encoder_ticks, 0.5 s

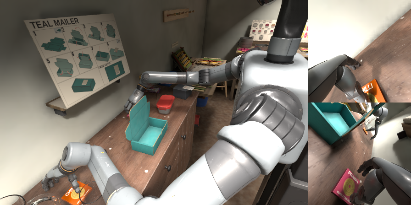R joints 43 41 -34 71 83 -62 -76, 690 -216 48, 33 -3 -94, 8 100 -1, 63, tips 17 7 124, 27 87 125, 6 86 124, -16 87 121. L joints 32 50 -44 83 27 -57 46, 670 340 22, -2 14 -99, -99 -13 0, 96, tips 16 13 122, 29 -104 124, 6 -105 125, -18 -105 121. Torso joints 663. Base. Camera 155 559 626, 39 -78 -49, -90 -43 -4
2533,2514,1665,2858,2989,1344,1183,63,17,7,124,27,87,125,6,86,124,-16,87,121,2416,2617,1547,2994,2353,1396,2577,96,16,13,122,29,-104,124,6,-105,125,-18,-105,121,663,0,0,2048

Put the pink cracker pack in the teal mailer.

2558,2498,1668,2797,3025,1300,1152,75,16,1,124,27,93,125,6,93,124,-16,93,121,2411,2601,1549,2981,2338,1428,2589,88,18,9,123,29,-104,124,6,-105,125,-18,-105,121,662,0,0,2049
